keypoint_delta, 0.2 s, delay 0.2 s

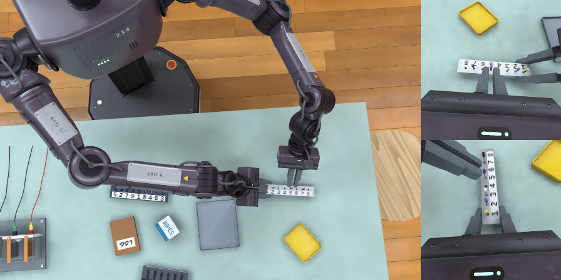R 180 1311 59, 66 75 -4, -5 0 -100, 30. L 254 1277 77, -3 73 -69, -100 1 6, 7. Base. Camera 1332, 1 99 16, 100 -1 0

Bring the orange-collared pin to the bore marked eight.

R500501500499499472502499529 L489490527495505507500492492 B500500500
